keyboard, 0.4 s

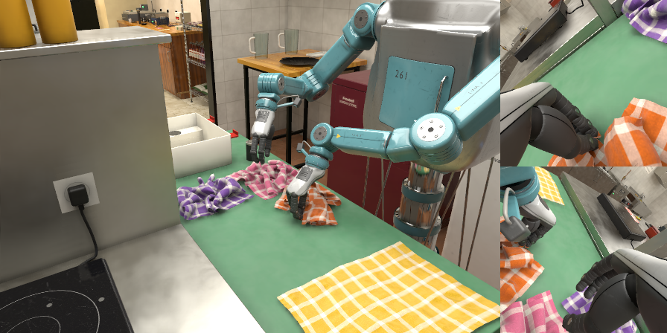R 27 479 1059, 0 100 0, -41 0 -91, 36, tips 15 21 125, 21 72 125, 4 72 125. L 114 585 902, 0 100 0, 66 0 75, 0, tips 14 -38 125, 22 -49 125, 5 -49 126. Base. Camera 601, -1 44 90, 100 3 0

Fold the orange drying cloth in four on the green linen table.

L> a1 r10 s1
